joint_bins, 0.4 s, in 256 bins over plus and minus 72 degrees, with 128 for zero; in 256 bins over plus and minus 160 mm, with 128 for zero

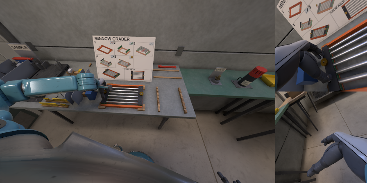R joints -29 74 -54 124 -49 -76 -132, 211 -398 783, 84 22 -49, 0 -91 -42, 96, tips 15 -12 123, 21 106 124, 4 106 125. L joints 42 72 -59 131 28 -83 90, 415 348 897, 0 0 -100, -86 -50 0, 63, tips 13 1 123, 24 -76 126, 7 -76 126. Torso joints 320. Base. Head 19 52. Camera 134 24 1368, 58 19 -79, 32 -95 0

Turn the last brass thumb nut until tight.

128 128 128 128 128 128 128 255 128 128 128 128 128 128 128 128 128 128 128 128 128 128 128 128 118 130 118 128 128 128 128 128 128 128 128 128 128 128 128 128
